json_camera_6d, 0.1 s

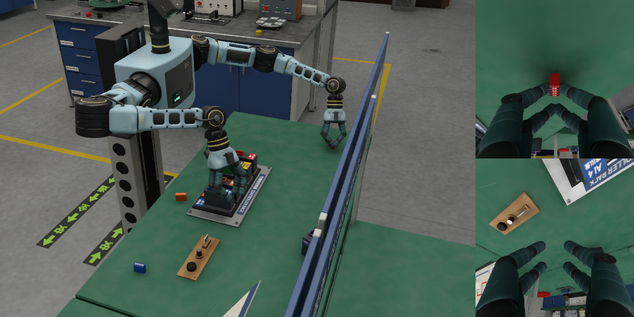R -18 98 1290, 24 95 22, 81 -32 49, 26, tips 18 -21 131, 19 21 131, -19 21 131, -19 -21 131. L 371 -60 1770, -1 99 12, 100 2 -5, 7, tips 19 11 129, 19 -11 130, -19 -3 130, -19 6 130. Base. Camera 939, -1 -84 -54
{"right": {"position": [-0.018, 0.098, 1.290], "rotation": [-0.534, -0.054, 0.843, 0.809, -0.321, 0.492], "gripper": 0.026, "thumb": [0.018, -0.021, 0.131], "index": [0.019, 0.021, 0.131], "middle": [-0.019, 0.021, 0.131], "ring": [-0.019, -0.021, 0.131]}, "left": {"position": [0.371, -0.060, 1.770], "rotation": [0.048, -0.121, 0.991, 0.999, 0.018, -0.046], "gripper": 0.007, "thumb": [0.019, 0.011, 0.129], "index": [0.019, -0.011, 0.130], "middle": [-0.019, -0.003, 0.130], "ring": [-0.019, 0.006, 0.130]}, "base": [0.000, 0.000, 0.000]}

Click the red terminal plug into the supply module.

{"right": {"position": [-0.017, 0.098, 1.290], "rotation": [-0.535, -0.054, 0.843, 0.809, -0.321, 0.492], "gripper": 0.026, "thumb": [0.018, -0.021, 0.131], "index": [0.019, 0.021, 0.131], "middle": [-0.019, 0.021, 0.131], "ring": [-0.019, -0.021, 0.131]}, "left": {"position": [0.371, -0.066, 1.766], "rotation": [0.048, -0.121, 0.991, 0.999, 0.018, -0.046], "gripper": 0.000, "thumb": [0.019, -0.018, 0.109], "index": [0.019, 0.033, 0.091], "middle": [-0.019, 0.038, 0.088], "ring": [-0.019, -0.036, 0.090]}, "base": [0.000, 0.000, 0.000]}
